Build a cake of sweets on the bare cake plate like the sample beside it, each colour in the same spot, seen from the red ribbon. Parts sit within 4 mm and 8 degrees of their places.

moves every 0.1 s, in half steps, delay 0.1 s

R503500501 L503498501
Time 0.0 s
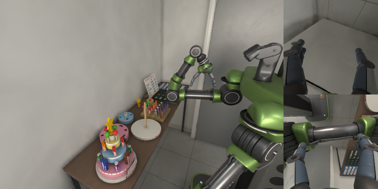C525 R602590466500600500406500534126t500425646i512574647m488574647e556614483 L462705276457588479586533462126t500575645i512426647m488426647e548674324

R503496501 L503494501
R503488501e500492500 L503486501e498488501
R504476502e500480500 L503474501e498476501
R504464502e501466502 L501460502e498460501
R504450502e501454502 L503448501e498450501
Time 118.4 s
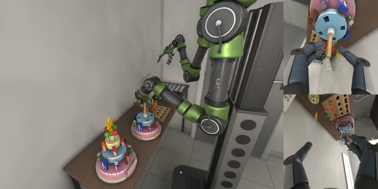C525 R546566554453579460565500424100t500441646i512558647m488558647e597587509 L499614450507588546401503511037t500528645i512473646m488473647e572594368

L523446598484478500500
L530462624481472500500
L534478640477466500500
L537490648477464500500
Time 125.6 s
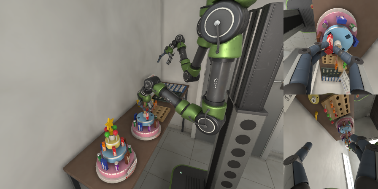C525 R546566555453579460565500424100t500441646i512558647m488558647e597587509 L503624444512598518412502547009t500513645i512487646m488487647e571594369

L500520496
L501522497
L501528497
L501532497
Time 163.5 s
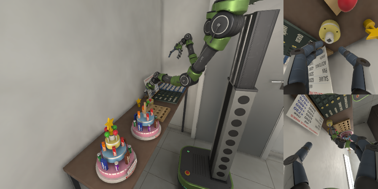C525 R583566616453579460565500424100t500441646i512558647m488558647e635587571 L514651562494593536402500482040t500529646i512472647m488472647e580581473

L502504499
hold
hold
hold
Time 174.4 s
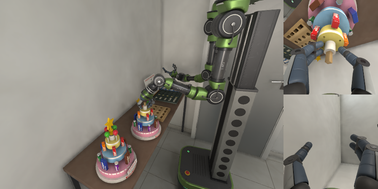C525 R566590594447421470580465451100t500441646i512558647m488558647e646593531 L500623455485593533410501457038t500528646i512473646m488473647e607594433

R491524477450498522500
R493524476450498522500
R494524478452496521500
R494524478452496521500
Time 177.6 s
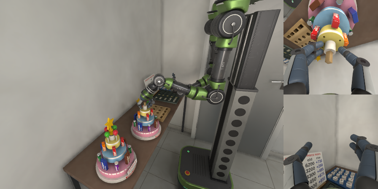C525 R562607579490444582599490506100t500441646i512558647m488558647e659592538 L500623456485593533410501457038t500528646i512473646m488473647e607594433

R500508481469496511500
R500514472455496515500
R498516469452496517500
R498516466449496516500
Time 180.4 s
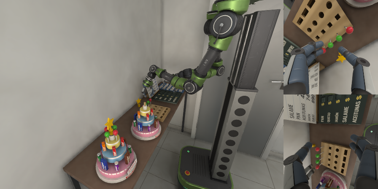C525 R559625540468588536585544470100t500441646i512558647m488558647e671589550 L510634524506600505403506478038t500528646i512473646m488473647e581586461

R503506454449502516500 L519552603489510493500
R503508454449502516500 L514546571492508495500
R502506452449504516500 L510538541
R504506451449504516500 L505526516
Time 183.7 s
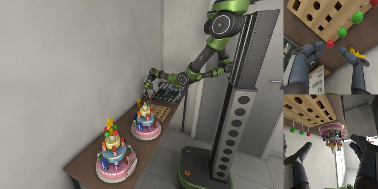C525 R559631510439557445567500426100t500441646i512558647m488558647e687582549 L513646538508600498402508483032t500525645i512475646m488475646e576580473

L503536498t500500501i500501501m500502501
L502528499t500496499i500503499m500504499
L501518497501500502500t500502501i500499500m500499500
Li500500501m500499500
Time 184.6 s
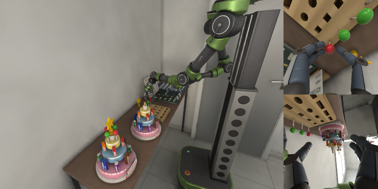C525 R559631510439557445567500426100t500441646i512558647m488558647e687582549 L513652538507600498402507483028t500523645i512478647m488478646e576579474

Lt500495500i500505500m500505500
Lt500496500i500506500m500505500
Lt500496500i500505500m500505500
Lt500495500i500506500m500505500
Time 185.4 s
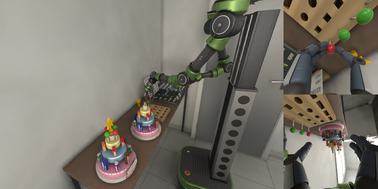C525 R559631510439557445567500426100t500441646i512558647m488558647e687582549 L513652538507600498402507483016t500518645i512485646m488485646e576579474

L502494499t500493498i500505499m500503499
L502480499m500504499
L502462499i500506498m500505498
L502444496
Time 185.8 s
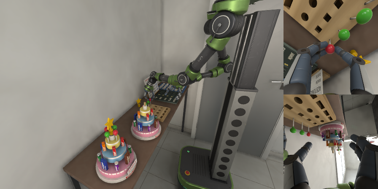C525 R559631510439557445567500426100t500441646i512558647m488558647e687582549 L513650539507600498402507483015t500517645i512485647m488484647e577580473

L502428496
L502404496t500493498
L501382497
L501362497
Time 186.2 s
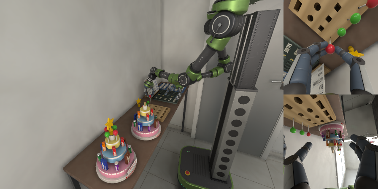C525 R559631510439557445567500426100t500441646i512558647m488558647e687582549 L513637538507600499402507483015t500517645i512485647m488485646e577581472

L500352493500498500500t500492497i500507498m500506498
L498350478500496500500t500491497m500507498
L493356457500492500500
L486374429498484501500i500508497
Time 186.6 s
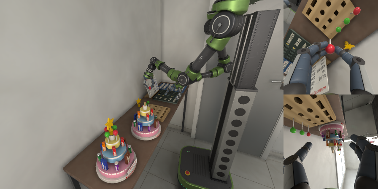C525 R559631510439557445567500426100t500441646i512558647m488558647e687582549 L512614536506600499402506481015t500516645i512485647m488484646e576580473

L477394402498478501500t500492497
L471424377499472503500
L468450363499470503500
L466474353498468504500
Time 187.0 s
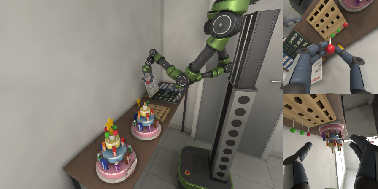C525 R559631510439557445567500426100t500441646i512558647m488558647e687582549 L508600517505600500406505467015t500516645i512485647m488485646e574581468

L464488349498466504500
L466496348498466504500
L466498348498466504500
L464498349498466504500
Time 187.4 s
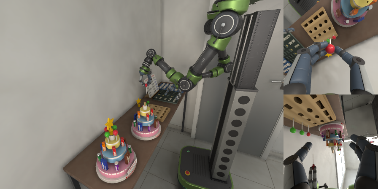C525 R559631510439557445567500426100t500441646i512558647m488558647e687582549 L502599494503600500413503450015t500516645i512485647m488485646e575585458

L464500349498464504500
L464502349498464504500
L465504351499466505500
L469510365499470505500
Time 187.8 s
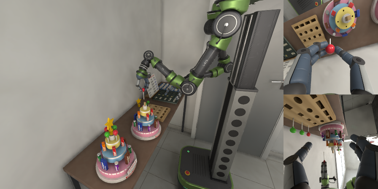C525 R559631510439557445567500426100t500441646i512558647m488558647e687582549 L496600470501600500424501435015t500516645i512485647m488485646e575587450

L475516383499474503500
L483520417499482503500
L491524450
L497520476498494501500
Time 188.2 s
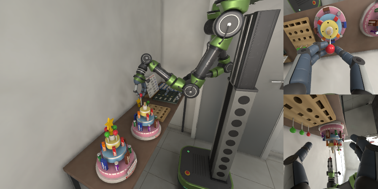C525 R559631510439557445567500426100t500441646i512558647m488558647e687582549 L493602458500600500431500428015t500516645i512485647m488485646e576588444

hold
hold
hold
hold
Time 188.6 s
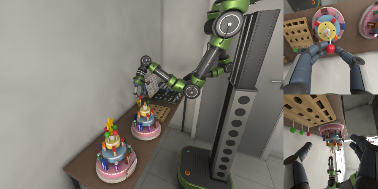C525 R559631510439557445567500426100t500441646i512558647m488558647e687582549 L493604457500600499432500427015t500516645i512485647m488485646e576588444

L504504507
L508508514501502502500
L509512515
L507514512
L506516506501500502500
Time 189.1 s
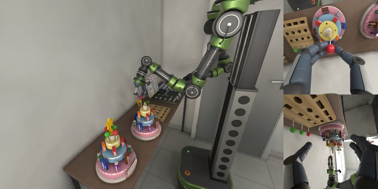C525 R559631510439557445567500426100t500441646i512558647m488558647e687582549 L493606459499600500431499427015t500516645i512485647m488485646e578589444

L503516501
L502512499
hold
hold
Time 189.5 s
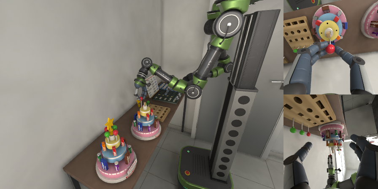C525 R559631510439557445567500426100t500441646i512558647m488558647e687582549 L494608459499600500431499427015t500516645i512485647m488485646e579589444

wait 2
L502508499
L503516498
L503524498
L503526498
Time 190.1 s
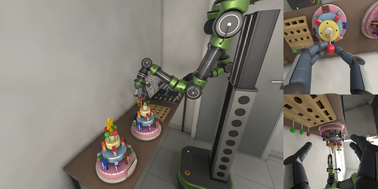C525 R559631510439557445567500426100t500441646i512558647m488558647e687582549 L494609459499600500432499427015t500516645i512485647m488485646e580590443

L502526499
L502524499
L503518501
hold
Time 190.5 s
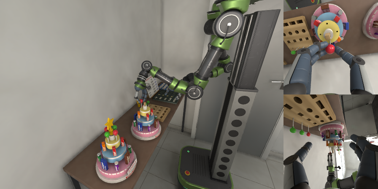C525 R559631510439557445567500426100t500441646i512558647m488558647e687582549 L494614459499600500431499427015t500516645i512485647m488485646e581590443

hold
L502500499
hold
hold
R485500502506500494500t500508500i500492500m500492500 L502498499t500496499i500504499m500504499
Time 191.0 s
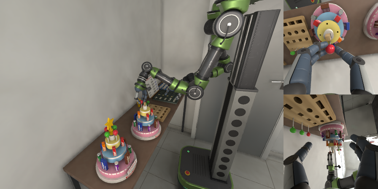C525 R559631510439557445567500426100t500441646i512558647m488558647e687582549 L494615459499600500432499427015t500516645i512485647m488485646e581590443

R467502503511500487500t500511500i500488500m500488500 L502496499t500500501i500501500m500501500
R440504505519500477500t500511500i500488500m500488500 Lt500501500i500498500m500498500
R422506506524500470500t500511500i500488500m500488500 L502494499t500502500i500497500m500497500
R409506507528498465500t500511500i500488500m500488500 L502480499t500503499i500496500m500496500
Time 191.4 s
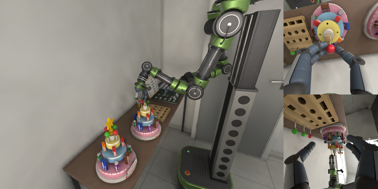C525 R550633511447569451567499426072t500455646i512544647m488544647e678587546 L494614459499600500432499427019t500519645i512482647m488482647e581590443

R403506509530498461500t500511500i500488500m500488500 L501464497t500504500i500496500m500496500
R401508510532498460500t500512500i500488500m500488500 L503456493t500503500i500496500
R401508510534498459500t500512500i500488500m500488500 L508454486501502502500
R401506510534500459500t500512500i500488500m500488500 L515458463505504504500
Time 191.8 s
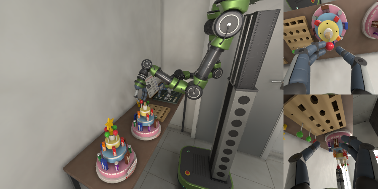C525 R536635513461584462568498426047t500467646i512531647m488531647e654593540 L494609458499600500431499427026t500522645i512479647m488479647e580590443

R401506510534500459500t500505499i500496499m500496499 L525460436510506508500
R400506508534500459500t500515495i500488497m500488497 L535462407513508511500
R398508509534500459500t500504499i500497499m500497499 L543464384515510514500t500501500
R398510509534500459500t500513496i500490498m500490498 L547468372519510517500
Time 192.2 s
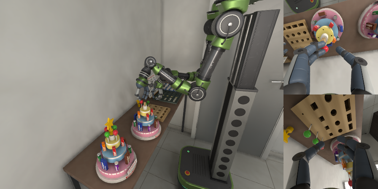C525 R519637515484597480567496426024t500480643i512521645m488521645e627592534 L499602444493599508428500431027t500522645i512478647m488479647e586592438

R399512511532500460500t500496502i500503501m500503501 L550472365519510517500
R408516510530498464500i500503501m500503501 L550474365520510518500
R422520509525498471500 L550476365517512518500
R447524508518500480500i500502501m500502501 L548482374517512518500
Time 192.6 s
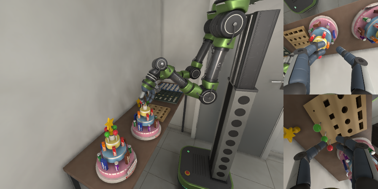C525 R506639516502600494567494426028t500477645i512522646m488522646e601584527 L505599426486597518425501434027t500523645i512478647m488479647e597593433

R471528506512500488500 L545488385515510517500
R489520504 L537498410513508513500
L528504434
R501504502 L517506462505502504500
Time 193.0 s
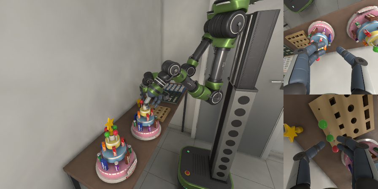C525 R502643517507600499566494425030t500476645i512523646m488523646e594579525 L510598410479594526421500438027t500523645i512478647m488479647e603594432

hold
L504502495
hold
hold
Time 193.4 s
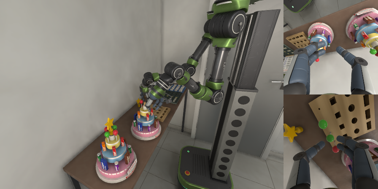C525 R502643517507600499566495425030t500476645i512523646m488523646e594579525 L511599408479594527421500438027t500523645i512478647m488479647e603594432

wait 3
L504498502
L505498504
hold
hold
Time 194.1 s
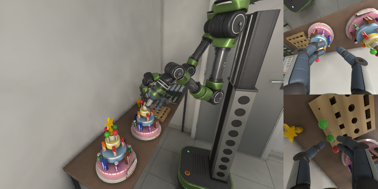C525 R502643517507600499566495425030t500476645i512523646m488523646e594579525 L511599408479594527421500438027t500523645i512478647m488479647e604594432

hold
hold
R501512502
R501528502
R500538504499500498500
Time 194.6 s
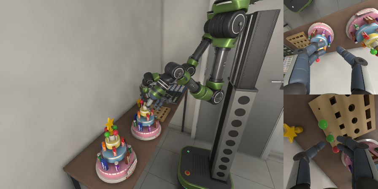C525 R502645517507600499566495425030t500476645i512523646m488523646e594579525 L512599408479594527421500438027t500523645i512478647m488479647e604594432

R502540503
R502534503
R504528502
R503518501
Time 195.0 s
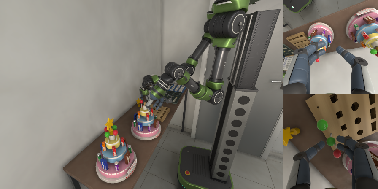C525 R502651517508600499566494425030t500476645i512523646m488523646e592578525 L511599408479594527421500438027t500523645i512478647m488479647e604594432

hold
hold
hold
hold
Rt500503500i500496500m500496500
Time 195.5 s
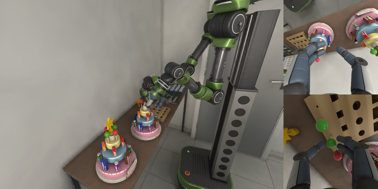C525 R502652517508600499566494425030t500476645i512523646m488523646e592578525 L512599408479594527421500438027t500523645i512478647m488479647e604594432

Rt500504500i500495500m500495500
Ri500495500m500495500
Rt500504500i500495500m500495500
Rt500504500i500495500m500495500
Rt500504500i500495500m500495500
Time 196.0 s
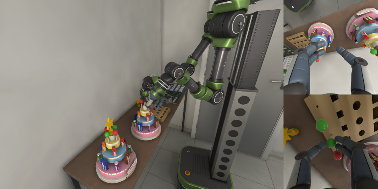C525 R502652517508600499566494425019t500481645i512517647m488517647e592578525 L512599408479594527421500438027t500523645i512478647m488479647e604594432

Rt500499500i500498500m500495500
Rt500501499m500499499
Rt500506498i500496498m500497498
Rt500510497i500494498m500496498
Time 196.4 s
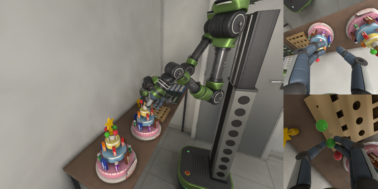C525 R502652517508600499566494425017t500481645i512516647m488515647e592578525 L512599408479594527421500438027t500523645i512478647m488479647e604594432

R501496502t500507498i500495498
R501480502
R501464502
R503450501t500506498
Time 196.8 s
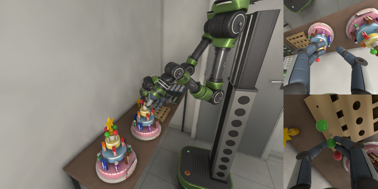C525 R502651517508600499566494425015t500483645i512515647m488515646e592578525 L512599408479594527421500438027t500523645i512478647m488479647e604594432

R504444495i500494498
R507444477500496500500m500495498
R507444454499494498500
R503438426499490498500t500507498
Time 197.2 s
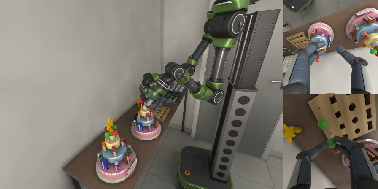C525 R502643516508600499567494426015t500483645i512515647m488515646e593579524 L512599408479594527421500438027t500523645i512478647m488479647e604594432

R494428404498488501500
R481420393498486504500
R467414389497486507500m500494498
R458414390495484508500t500507497i500493497
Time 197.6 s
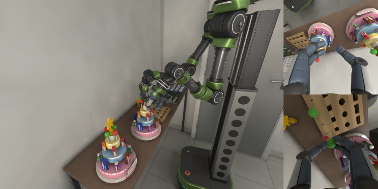C525 R501632501507600499572494430015t500483645i512515647m488515646e590575518 L512599408479594527421500438027t500523645i512478647m488479647e604594432

R454412390493484509500
R454412390494484510500t500508497
R454412390493486511500
R456414387493484511500
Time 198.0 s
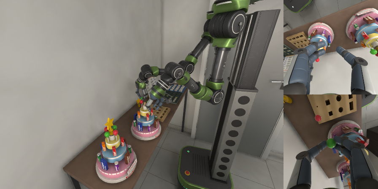C525 R493619484503600496577495437015t500483645i512515646m488515646e583567509 L511599408479594527421500438027t500523645i512478647m488479647e604594432

R462416385493484511500
R476422382496482509500
R494430380497482507500
R520442397503482501500
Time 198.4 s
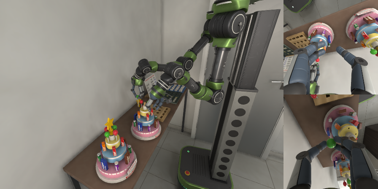C525 R487607466498600494583498444015t500483645i512515646m488515646e578557500 L511599408479594527421500438027t500523645i512478647m488479647e604594432

R543456419508484498500
R550472447511488496500
R544490472510492497500
R531510489
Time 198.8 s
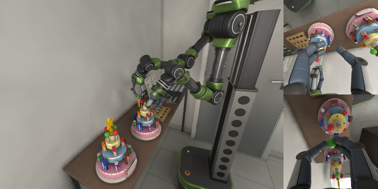C525 R492600453499600497587499451015t500483645i512515646m488515646e580554494 L512599408479594527421500438027t500523645i512478647m488479647e604594432

R519524496503496498500
R510524501 L501498502
hold
hold
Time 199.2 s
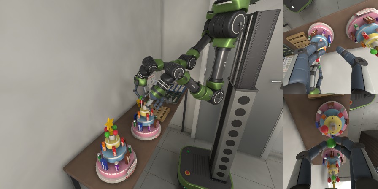C525 R495603452501600500588499453015t500483645i512515646m488515646e581556494 L511599408479594527421500438027t500523645i512478647m488479647e604594432

hold
hold
hold
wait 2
R502498503
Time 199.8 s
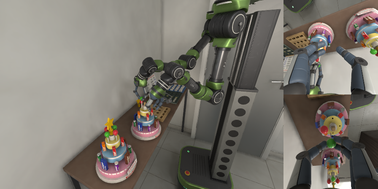C525 R495604452501600500588499453015t500483645i512515646m488515646e581556494 L511599408479594527421500438027t500523645i512478647m488479647e604594432

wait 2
R509504495
R514508489499502498500
R514514489
R511514491
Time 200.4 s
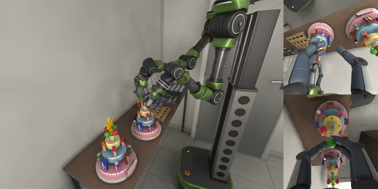C525 R496605451501600499588499452015t500483645i512515646m488515646e581556493 L511599408479594527421500438027t500523645i512478647m488479647e604594432

R507516496
R504514500
R503510501
hold
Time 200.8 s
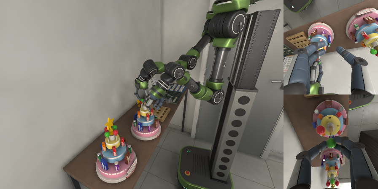C525 R496608450502600499588498452015t500483645i512515646m488515646e581556493 L511599408479594527421500438027t500523645i512478647m488479647e604594432

hold
hold
R504506502
R504516502
R505524501
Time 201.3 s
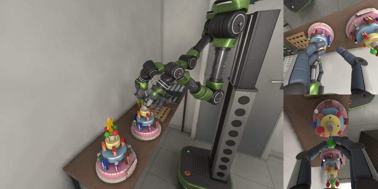C525 R496609450502600499588498452015t500483645i512515646m488515646e581556493 L511599408479594527421500438027t500523645i512478647m488479647e604594432

R505526501
R505526501
R505524501
R503516501
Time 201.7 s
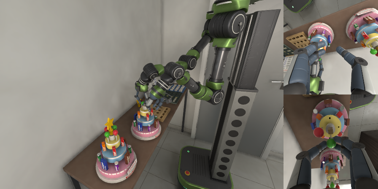C525 R496614450502600499588498452015t500483645i512515646m488515646e582556493 L511599408479594527421500438027t500523645i512478647m488479647e604594432

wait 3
R504498502
hold
hold
R505498501
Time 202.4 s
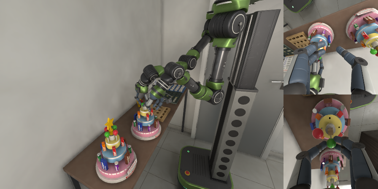C525 R496614450501600499588498452015t500483645i512515646m488515646e582556493 L511599408479594527421500438027t500523645i512478647m488479647e604594432

hold
hold
R504498500
hold
